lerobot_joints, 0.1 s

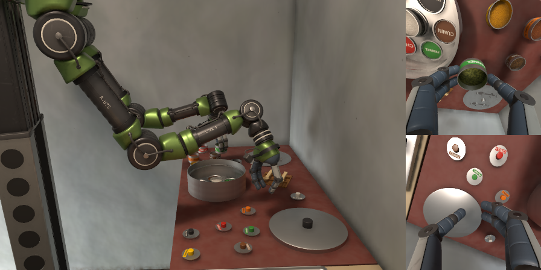R joints 0 23 86 -36 -91 -118, 629 -283 953, 1 0 -100, -38 92 0, 27, tips 0 -23 145, 12 22 147, -12 21 147. L joints -13 23 82 -47 -102 -84, 629 193 936, 17 9 -98, -1 100 9, 47, tips 0 32 145, 12 -32 147, -12 -32 147. Torso joints 691. Base. Camera 196 -1204 1448, 23 92 -30, 97 -26 -3
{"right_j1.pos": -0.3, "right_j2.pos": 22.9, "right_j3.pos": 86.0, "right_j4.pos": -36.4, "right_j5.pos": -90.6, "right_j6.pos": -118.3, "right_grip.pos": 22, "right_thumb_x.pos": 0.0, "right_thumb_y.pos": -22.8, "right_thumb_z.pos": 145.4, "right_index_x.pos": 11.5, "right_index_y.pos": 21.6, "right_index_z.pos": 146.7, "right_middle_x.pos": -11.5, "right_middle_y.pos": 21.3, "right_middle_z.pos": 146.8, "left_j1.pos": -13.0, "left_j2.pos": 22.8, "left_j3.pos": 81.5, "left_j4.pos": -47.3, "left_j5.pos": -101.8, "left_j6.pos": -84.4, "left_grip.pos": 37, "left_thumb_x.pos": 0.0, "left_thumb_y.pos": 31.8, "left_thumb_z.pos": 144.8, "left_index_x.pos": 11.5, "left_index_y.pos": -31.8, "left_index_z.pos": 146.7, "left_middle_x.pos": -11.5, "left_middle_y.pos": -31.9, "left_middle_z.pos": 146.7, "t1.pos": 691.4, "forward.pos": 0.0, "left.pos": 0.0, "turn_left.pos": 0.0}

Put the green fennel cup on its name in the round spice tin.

{"right_j1.pos": -0.3, "right_j2.pos": 22.8, "right_j3.pos": 86.2, "right_j4.pos": -36.4, "right_j5.pos": -90.7, "right_j6.pos": -118.4, "right_grip.pos": 22, "right_thumb_x.pos": 0.0, "right_thumb_y.pos": -23.1, "right_thumb_z.pos": 145.5, "right_index_x.pos": 11.5, "right_index_y.pos": 21.6, "right_index_z.pos": 147.0, "right_middle_x.pos": -11.5, "right_middle_y.pos": 21.3, "right_middle_z.pos": 147.1, "left_j1.pos": -19.2, "left_j2.pos": 27.4, "left_j3.pos": 74.4, "left_j4.pos": -47.2, "left_j5.pos": -104.2, "left_j6.pos": -78.6, "left_grip.pos": 25, "left_thumb_x.pos": 0.0, "left_thumb_y.pos": 21.5, "left_thumb_z.pos": 142.6, "left_index_x.pos": 11.5, "left_index_y.pos": -22.8, "left_index_z.pos": 145.3, "left_middle_x.pos": -11.5, "left_middle_y.pos": -22.9, "left_middle_z.pos": 145.3, "t1.pos": 691.4, "forward.pos": 0.0, "left.pos": 0.0, "turn_left.pos": 0.0}
